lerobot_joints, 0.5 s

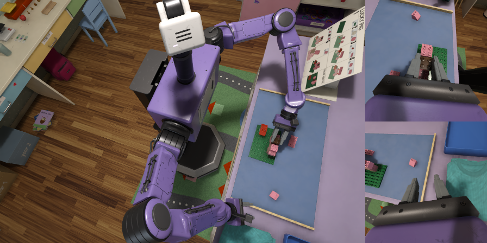R joints 166 45 -31 136 -56 22 154, 430 -346 146, 66 24 -71, 34 -94 0, 40. L joints 99 36 53 100 -20 -29 109, 480 10 106, -1 -74 -67, -100 1 0, 30. Torso joints 787. Base. Camera 258 -362 1077, -24 30 -92, 92 36 -13
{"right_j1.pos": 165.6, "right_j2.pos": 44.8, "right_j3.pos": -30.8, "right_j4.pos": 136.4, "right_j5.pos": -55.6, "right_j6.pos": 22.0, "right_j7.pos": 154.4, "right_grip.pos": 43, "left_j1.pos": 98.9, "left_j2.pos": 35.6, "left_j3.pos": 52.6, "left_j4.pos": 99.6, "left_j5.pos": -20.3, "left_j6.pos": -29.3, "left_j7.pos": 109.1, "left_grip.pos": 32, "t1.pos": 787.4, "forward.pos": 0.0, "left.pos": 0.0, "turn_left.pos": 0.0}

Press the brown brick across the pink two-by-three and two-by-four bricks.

{"right_j1.pos": 165.6, "right_j2.pos": 44.8, "right_j3.pos": -30.8, "right_j4.pos": 136.4, "right_j5.pos": -55.6, "right_j6.pos": 22.1, "right_j7.pos": 154.4, "right_grip.pos": 43, "left_j1.pos": 97.8, "left_j2.pos": 34.6, "left_j3.pos": 52.8, "left_j4.pos": 98.6, "left_j5.pos": -20.3, "left_j6.pos": -28.7, "left_j7.pos": 108.5, "left_grip.pos": 22, "t1.pos": 787.4, "forward.pos": 0.0, "left.pos": 0.0, "turn_left.pos": 0.0}
